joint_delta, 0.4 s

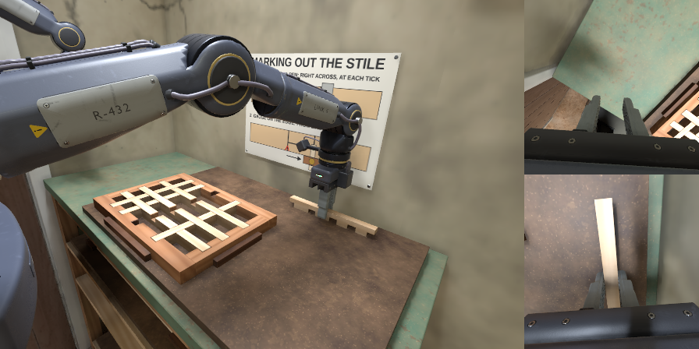R joints 7 73 -15 27 -5 76 -100, 682 -321 36, 0 0 -100, 100 0 0, 18. L joints 27 12 22 111 -29 60 -139, 391 299 175, 0 0 -100, 51 -86 0, 32. Torso joints 465. Base. Camera 148 -560 341, 72 60 -36, 65 -76 5

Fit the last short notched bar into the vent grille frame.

R491476500510498513504482 L500500500500500500500500 B500500500
